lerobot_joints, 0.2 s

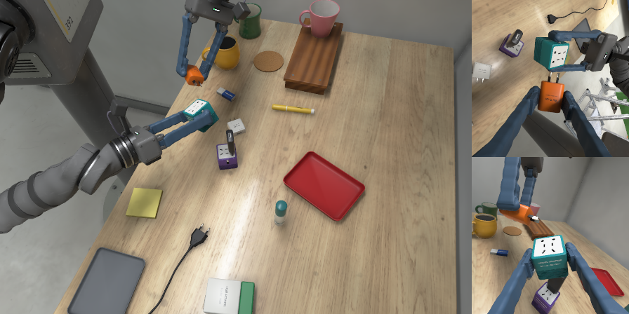R joints -36 37 23 143 97 -41 124, 401 -238 189, 76 63 -16, 63 -63 45, 49. L joints 77 12 -68 97 -104 97 -6, 388 -142 234, -36 -51 -78, -75 -34 57, 36. Camera 531 -702 748, -6 53 -84, 100 2 -6
{"right_j1.pos": -35.7, "right_j2.pos": 37.1, "right_j3.pos": 23.3, "right_j4.pos": 142.6, "right_j5.pos": 97.3, "right_j6.pos": -40.5, "right_j7.pos": 123.7, "right_grip.pos": 39, "left_j1.pos": 76.5, "left_j2.pos": 12.3, "left_j3.pos": -68.5, "left_j4.pos": 97.3, "left_j5.pos": -104.5, "left_j6.pos": 97.4, "left_j7.pos": -6.4, "left_grip.pos": 29}

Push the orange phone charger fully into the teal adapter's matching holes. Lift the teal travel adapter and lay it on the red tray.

{"right_j1.pos": -31.4, "right_j2.pos": 39.0, "right_j3.pos": 24.9, "right_j4.pos": 141.9, "right_j5.pos": 98.3, "right_j6.pos": -40.9, "right_j7.pos": 120.3, "right_grip.pos": 32, "left_j1.pos": 74.3, "left_j2.pos": 10.6, "left_j3.pos": -63.4, "left_j4.pos": 93.7, "left_j5.pos": -101.1, "left_j6.pos": 96.4, "left_j7.pos": 0.6, "left_grip.pos": 22}
